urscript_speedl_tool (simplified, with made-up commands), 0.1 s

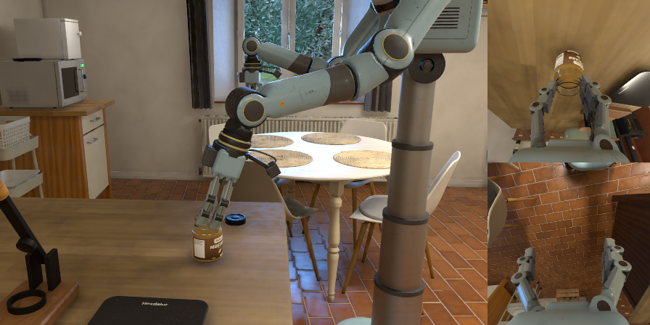R 33 232 1638, 1 100 -1, -10 -1 -99, 104. L -72 326 813, -34 94 -6, 15 0 -99, 43. Camera 412, 0 25 97, 100 0 0

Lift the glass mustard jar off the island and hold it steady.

right: speedl(in_tool([-0.017, 0.057, -0.010, -0.36, 0.27, 0.38]), a=5)
right: rq_move(0)
left: speedl(in_tool([-0.029, -0.041, -0.096, 0.04, 0.03, 0.08]), a=5)
left: rq_move(176)
